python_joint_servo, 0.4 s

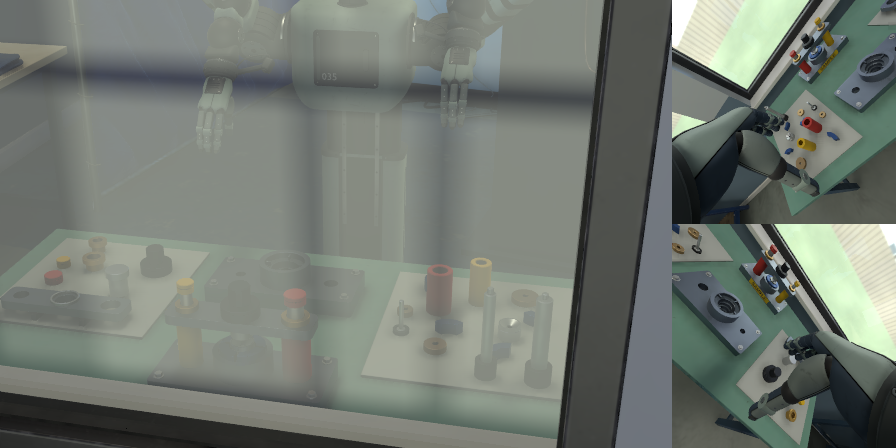R joints 149 29 41 118 48 -1 -9, 499 -167 225, 0 0 -100, 100 0 0, 81, tips 13 -10 103, 18 89 104, 3 90 105, -11 90 102. L joints 157 46 45 111 62 -11 -31, 492 263 300, 0 0 -100, -100 0 0, 81, tips 13 10 103, 18 -89 104, 3 -89 105, -11 -90 102. Torso joints 737. Base. Camera 2160 404 844, -89 -19 -42, -20 98 -1
right.servo_j([2.597, 0.502, 0.719, 2.061, 0.842, -0.014, -0.153])
right.gripper.move(0.081)
right.move_thumb(0.013, -0.010, 0.103)
right.move_index(0.018, 0.089, 0.104)
right.move_middle(0.003, 0.090, 0.105)
right.move_ring(-0.011, 0.090, 0.102)
left.servo_j([2.739, 0.805, 0.779, 1.934, 1.078, -0.195, -0.536])
left.gripper.move(0.081)
left.move_thumb(0.013, 0.010, 0.103)
left.move_index(0.018, -0.089, 0.104)
left.move_middle(0.003, -0.089, 0.105)
left.move_ring(-0.011, -0.090, 0.102)
torso.move(0.737)
base.move(0.000, 0.000, 0.000)

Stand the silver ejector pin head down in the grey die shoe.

right.servo_j([2.598, 0.502, 0.719, 2.062, 0.842, -0.015, -0.153])
left.servo_j([2.739, 0.805, 0.779, 1.935, 1.079, -0.195, -0.535])
base.move(0.074, 0.004, -0.010)
